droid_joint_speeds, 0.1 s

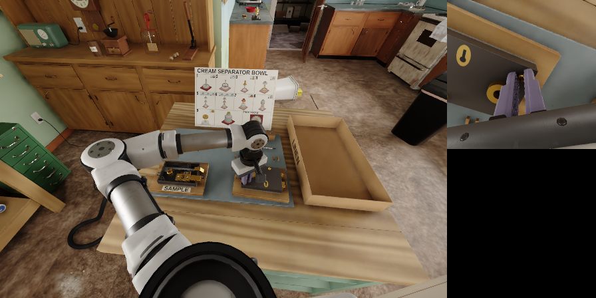R joints -37 90 91 128 91 89 73, 576 -174 71, 0 0 -100, -27 96 0, 9. Torso joints 642. Base. Camera 248 -17 614, 67 -14 -73, -21 -98 0

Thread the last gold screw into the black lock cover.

[-0.01, 0.01, 0.01, -0.05, -0.10, -0.04, 2.09, 1.00, 0.001, 0.000, 0.000, 0.00]
